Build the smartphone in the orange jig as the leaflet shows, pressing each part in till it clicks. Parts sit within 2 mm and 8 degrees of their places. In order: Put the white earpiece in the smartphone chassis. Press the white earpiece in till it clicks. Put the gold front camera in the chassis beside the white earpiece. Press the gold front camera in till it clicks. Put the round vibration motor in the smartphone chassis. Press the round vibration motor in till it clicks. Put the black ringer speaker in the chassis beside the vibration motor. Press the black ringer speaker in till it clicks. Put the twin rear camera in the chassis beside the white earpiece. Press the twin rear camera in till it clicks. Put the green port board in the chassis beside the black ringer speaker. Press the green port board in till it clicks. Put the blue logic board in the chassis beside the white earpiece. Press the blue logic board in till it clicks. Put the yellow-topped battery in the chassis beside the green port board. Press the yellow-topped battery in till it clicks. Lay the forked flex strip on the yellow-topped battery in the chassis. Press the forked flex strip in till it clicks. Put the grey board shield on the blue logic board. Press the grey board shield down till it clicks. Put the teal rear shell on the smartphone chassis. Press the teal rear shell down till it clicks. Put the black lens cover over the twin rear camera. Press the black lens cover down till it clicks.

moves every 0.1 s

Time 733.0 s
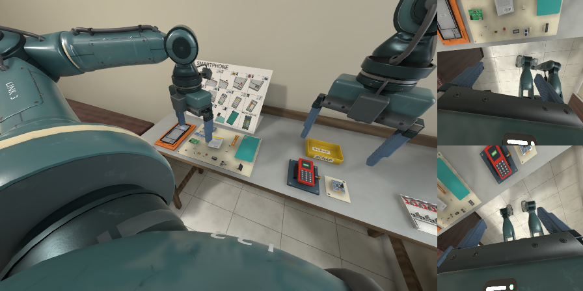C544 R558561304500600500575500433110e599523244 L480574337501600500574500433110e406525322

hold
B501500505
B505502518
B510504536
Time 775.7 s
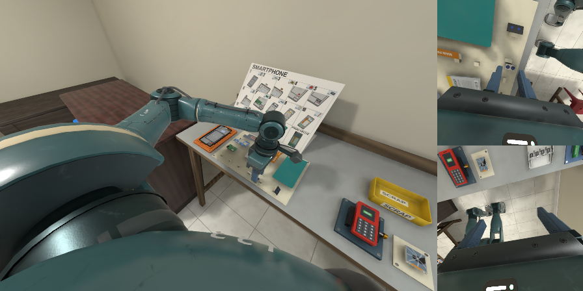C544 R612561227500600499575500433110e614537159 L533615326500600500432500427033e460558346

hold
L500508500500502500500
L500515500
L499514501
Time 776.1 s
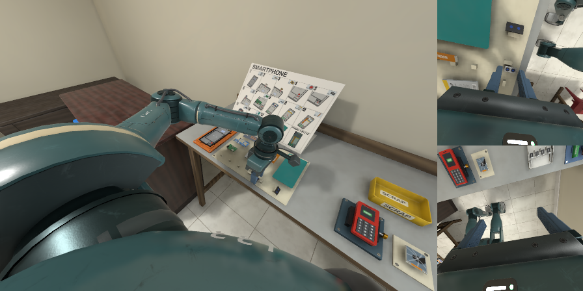C544 R612561227500600499575500433110e614537159 L533619326500600500431500428033e460560346

L500507501
hold
hold
L500500500500501499489
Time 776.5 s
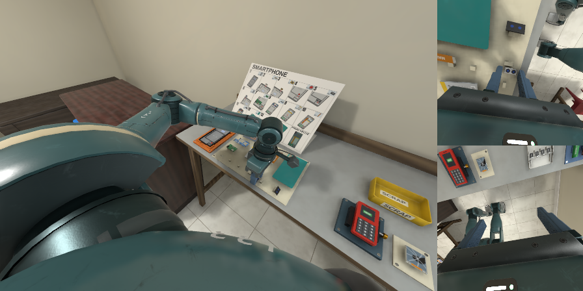C544 R612561227500600499574500433110e614537159 L533620326500600500431500428032e460561346

hold
L500500500500500500500
hold
hold
L500500500500500500497
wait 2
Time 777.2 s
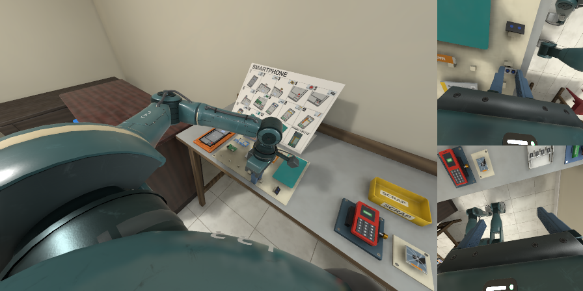C544 R612561227500600499574500433110e614537159 L533620326500600500430500428024e460561346

L500493500
L499487501
L498484505
L495487512
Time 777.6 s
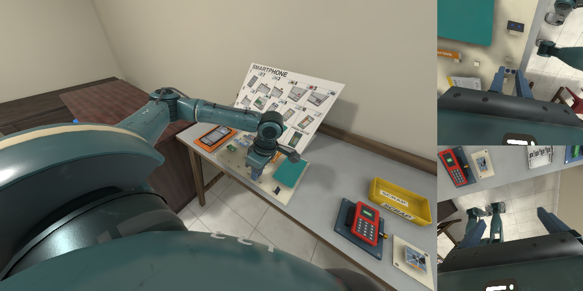C544 R612561227500600499574500433110e614537159 L533616327500600500430500428024e459559346

L491491524
L486494535
L482495544501499500500
L480495549
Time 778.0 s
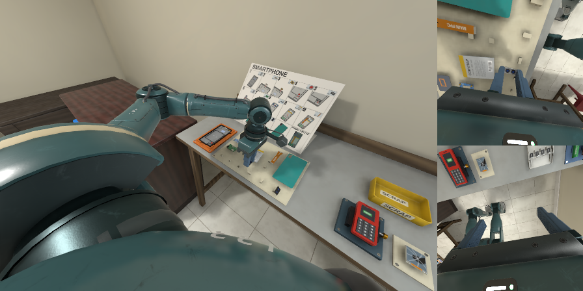C544 R612561227500600499575500433110e614537159 L526613343500600500431500428024e452557346

L480496552
L480498552500499500500e482493498
L480499551e486494498
L479499552e491494499
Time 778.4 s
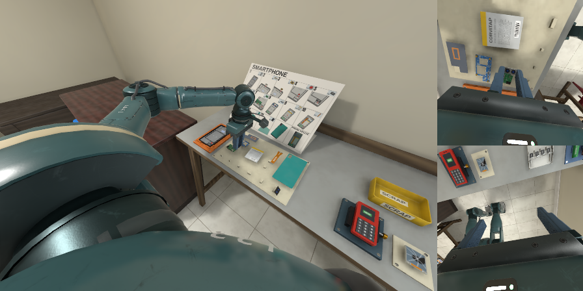C544 R612561227500600499574500433110e614537159 L518612364500600500432500427024e444554345

L480501550501500500500
L480502551501499500500
L479502552
L479503552
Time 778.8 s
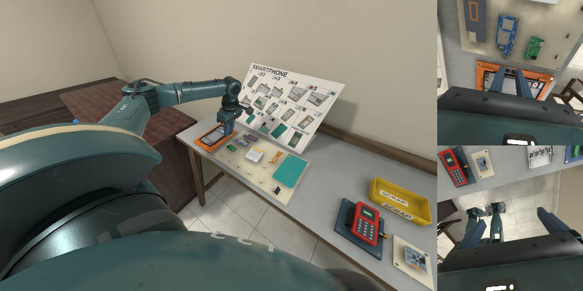C544 R612561227500600499574500433110e614537159 L509612385500600499432500427024e444554345

L480504551
L481505550501499500500
L484505541
L488505531
